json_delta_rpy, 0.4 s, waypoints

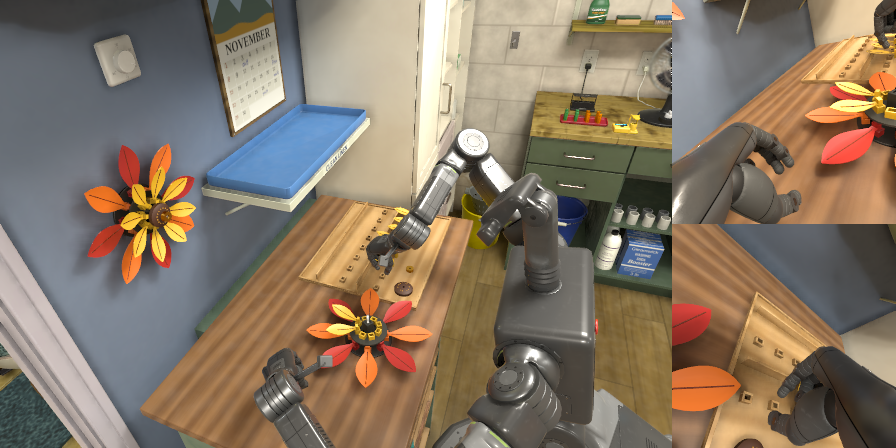R 477 -147 88, -3 -18 -98, 96 -28 2, 8, tips 15 30 125, 16 63 126, 7 44 74, -10 41 66, -21 39 60. L 533 249 63, -8 -37 -93, -78 60 -17, 26, tips 15 -26 124, 24 -68 126, 6 -67 125, -10 -40 66, -21 -39 60. Base. Camera 145 752 920, 38 -73 -57, -90 -42 -6

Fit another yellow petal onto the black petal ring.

{"right": {"position": {"x": 2.9, "y": -38.3, "z": -3.2}, "rotation": {"roll": -1.2, "pitch": 0.5, "yaw": -30.9}, "thumb": {"thumb_x": -0.1, "thumb_y": 0.1, "thumb_z": 0.0}, "index": {"index_x": -0.1, "index_y": -0.1, "index_z": -0.1}, "middle": {"middle_x": 0.0, "middle_y": 0.0, "middle_z": 0.1}, "ring": {"ring_x": 0.0, "ring_y": 0.0, "ring_z": -0.5}, "little": {"little_x": 0.7, "little_y": 0.1, "little_z": -0.6}}, "left": {"position": {"x": 0.1, "y": -0.2, "z": 0.0}, "grip": 0.28, "thumb": {"thumb_x": 0.1, "thumb_y": -0.4, "thumb_z": -0.3}, "index": {"index_x": 0.1, "index_y": -0.1, "index_z": 0.2}, "middle": {"middle_x": 0.0, "middle_y": -0.1, "middle_z": 0.0}, "ring": {"ring_x": 0.0, "ring_y": -0.1, "ring_z": 0.3}, "little": {"little_x": 0.3, "little_y": -0.3, "little_z": 0.2}}, "base": {"forward": 0.2, "left": 0.0, "turn_left": 0.0}}
